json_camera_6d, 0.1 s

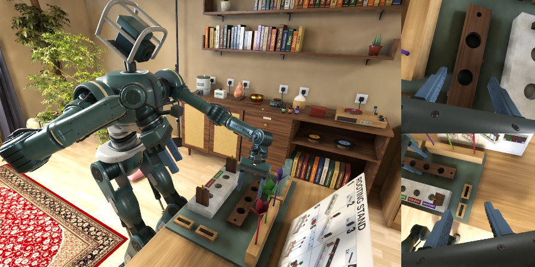R -68 80 623, 45 83 33, -6 40 -92, 54. L 185 221 869, -24 97 4, -86 -23 46, 70. Base. Camera 616, 2 -92 -40
{"right": {"position": [-0.068, 0.080, 0.623], "rotation": [0.891, -0.393, -0.230, -0.060, 0.398, -0.915], "gripper": 0.054}, "left": {"position": [0.185, 0.221, 0.869], "rotation": [-0.460, -0.078, -0.885, -0.856, -0.226, 0.465], "gripper": 0.070}, "base": [0.000, 0.000, 0.000]}

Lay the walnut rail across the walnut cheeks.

{"right": {"position": [-0.068, 0.080, 0.623], "rotation": [0.891, -0.392, -0.230, -0.060, 0.398, -0.915], "gripper": 0.054}, "left": {"position": [0.185, 0.239, 0.876], "rotation": [-0.466, -0.075, -0.882, -0.854, -0.223, 0.470], "gripper": 0.070}, "base": [0.000, 0.000, 0.000]}
